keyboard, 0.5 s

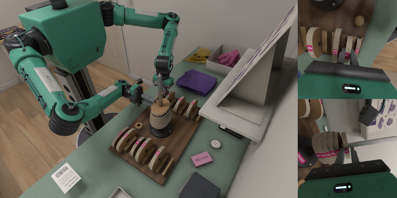R -22 583 590, 82 2 -57, 1 -100 -1, 21. L 37 677 757, -1 100 -1, -82 0 57, 15. Base. Camera 776, -5 69 73, 100 7 0

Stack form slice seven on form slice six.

R> a60 r3 s20 i9 j13 z2 L> d4 r103 s8 k6 l8 x7
